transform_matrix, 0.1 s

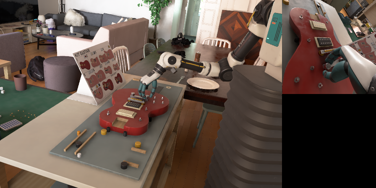R 469 -328 78, 0 -2 -100, 92 40 0, 26, tips 15 26 124, 24 67 125, 6 67 125, -10 40 66, -21 39 60. Base. Camera 607 864 604, -8 -91 -40, -100 5 9
matrix: -0.395 0.919 0.003 0.469 0.919 0.395 -0.017 -0.328 -0.017 -0.004 -1.000 0.078; gripper: 0.026; thumb: 0.015 0.026 0.124; index: 0.024 0.067 0.125; middle: 0.006 0.067 0.125; ring: -0.010 0.040 0.066; little: -0.021 0.039 0.060
base: 0.000 0.000 0.000

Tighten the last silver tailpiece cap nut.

matrix: -0.780 0.626 0.001 0.469 0.626 0.780 -0.005 -0.329 -0.004 -0.003 -1.000 0.079; thumb: 0.015 0.026 0.125; index: 0.023 0.068 0.126; middle: 0.006 0.068 0.125
